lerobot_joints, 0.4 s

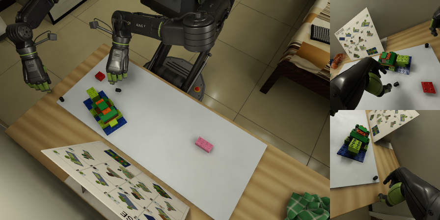R joints 79 33 -77 57 99 -59 -35, 644 -190 68, 0 0 -100, 61 79 0, 19, tips 15 23 124, 15 70 126, 6 44 74, -10 40 66, -22 39 60. L joints 108 15 -110 110 66 -86 126, 471 22 115, 5 -8 -99, -90 -45 -1, 20, tips 15 -23 124, 15 -71 126, 6 -43 74, -10 -40 66, -22 -39 59. Torso joints 312. Base. Camera 808 480 877, -39 -25 -89, -58 81 3
{"right_j1.pos": 79.3, "right_j2.pos": 33.3, "right_j3.pos": -76.9, "right_j4.pos": 57.3, "right_j5.pos": 98.8, "right_j6.pos": -59.2, "right_j7.pos": -35.0, "right_grip.pos": 19, "right_thumb_x.pos": 15.3, "right_thumb_y.pos": 23.3, "right_thumb_z.pos": 124.4, "right_index_x.pos": 15.4, "right_index_y.pos": 70.1, "right_index_z.pos": 125.8, "right_middle_x.pos": 6.4, "right_middle_y.pos": 43.6, "right_middle_z.pos": 74.5, "right_ring_x.pos": -9.9, "right_ring_y.pos": 40.2, "right_ring_z.pos": 65.8, "right_little_x.pos": -21.7, "right_little_y.pos": 38.7, "right_little_z.pos": 59.5, "left_j1.pos": 108.2, "left_j2.pos": 15.2, "left_j3.pos": -109.8, "left_j4.pos": 110.4, "left_j5.pos": 66.2, "left_j6.pos": -85.7, "left_j7.pos": 126.2, "left_grip.pos": 20, "left_thumb_x.pos": 14.8, "left_thumb_y.pos": -22.8, "left_thumb_z.pos": 124.1, "left_index_x.pos": 15.3, "left_index_y.pos": -71.3, "left_index_z.pos": 125.7, "left_middle_x.pos": 6.2, "left_middle_y.pos": -43.4, "left_middle_z.pos": 74.0, "left_ring_x.pos": -10.1, "left_ring_y.pos": -40.3, "left_ring_z.pos": 65.6, "left_little_x.pos": -21.6, "left_little_y.pos": -39.2, "left_little_z.pos": 59.5, "t1.pos": 312.3, "forward.pos": 0.0, "left.pos": 0.0, "turn_left.pos": 0.0}

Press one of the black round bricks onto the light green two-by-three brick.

{"right_j1.pos": 79.3, "right_j2.pos": 33.3, "right_j3.pos": -76.9, "right_j4.pos": 57.3, "right_j5.pos": 98.8, "right_j6.pos": -59.2, "right_j7.pos": -35.0, "right_grip.pos": 19, "right_thumb_x.pos": 15.2, "right_thumb_y.pos": 23.4, "right_thumb_z.pos": 124.3, "right_index_x.pos": 15.3, "right_index_y.pos": 70.1, "right_index_z.pos": 125.8, "right_middle_x.pos": 5.5, "right_middle_y.pos": 43.7, "right_middle_z.pos": 74.2, "right_ring_x.pos": -9.9, "right_ring_y.pos": 40.2, "right_ring_z.pos": 65.9, "right_little_x.pos": -21.4, "right_little_y.pos": 38.7, "right_little_z.pos": 59.6, "left_j1.pos": 103.2, "left_j2.pos": 24.2, "left_j3.pos": -113.2, "left_j4.pos": 121.1, "left_j5.pos": 47.6, "left_j6.pos": -77.8, "left_j7.pos": 141.4, "left_grip.pos": 20, "left_thumb_x.pos": 14.8, "left_thumb_y.pos": -23.0, "left_thumb_z.pos": 124.1, "left_index_x.pos": 14.9, "left_index_y.pos": -71.3, "left_index_z.pos": 125.6, "left_middle_x.pos": 6.1, "left_middle_y.pos": -43.3, "left_middle_z.pos": 74.0, "left_ring_x.pos": -10.2, "left_ring_y.pos": -40.7, "left_ring_z.pos": 65.0, "left_little_x.pos": -21.5, "left_little_y.pos": -39.1, "left_little_z.pos": 59.2, "t1.pos": 312.1, "forward.pos": 0.0, "left.pos": 0.1, "turn_left.pos": 0.0}
